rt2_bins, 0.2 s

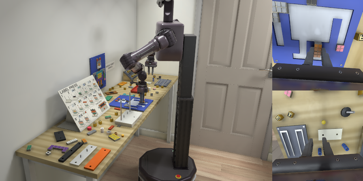R 156 -478 112, 0 0 -100, 94 -33 0, 25. L 234 46 34, 0 0 -100, -34 -94 0, 19. Base. Camera 224 1854 766, 3 -94 -34, -100 -3 1

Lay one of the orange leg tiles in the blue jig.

0 128 128 128 128 128 128 196 128 128 125 128 128 128 229 128 128 128
